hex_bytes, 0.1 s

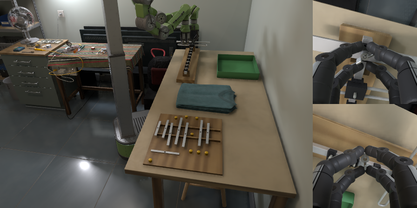R 203 664 1937, 0 100 0, -17 0 99, 0, tips 18 -8 147, 18 8 146, -18 8 146, -18 -7 146. L 299 712 2142, 0 100 0, 100 0 -1, 3, tips 18 10 147, 18 -9 147, -18 -9 147, -18 9 147. Base. Camera 827, -2 54 84, 100 4 0

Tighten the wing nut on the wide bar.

800800800800800800FFF8008008008008008008008008008008008008017FE7C980F7FE538F8B800800800800800800800800800800800800800800800
